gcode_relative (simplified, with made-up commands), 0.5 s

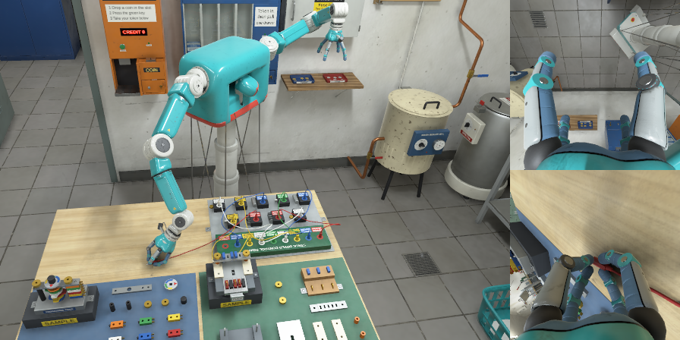R 239 -752 17, -28 -59 -76, 87 17 -46, 15, tips 0 -12 123, 16 0 122, 0 16 122, -12 0 123. L 327 426 533, 0 0 -100, 0 -100 0, 126, tips 0 73 123, 73 0 123, 0 -73 123, -73 0 123. Base. Camera 1132 -1393 1267, -45 66 -60, 81 59 4

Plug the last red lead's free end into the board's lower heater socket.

T1 G91 G1 X0.0 Y0.0 Z0.0 A0.0 B0.0 C0.0 S9.0
T1 M100 (thumb) 0.0 6.0 0.1
T1 M100 (ring) 6.3 0.0 0.3
